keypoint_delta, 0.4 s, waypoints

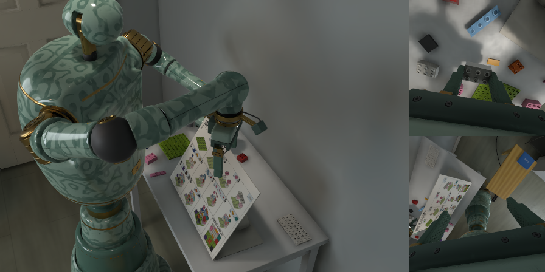R 66 790 877, 0 100 0, -33 0 -94, 110. L 37 1221 1474, 0 100 0, -76 0 -64, 46. Base. Camera 1302, 1 63 77, 100 -2 0

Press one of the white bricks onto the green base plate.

R500500500 L417532505500500517498500485 B500500500
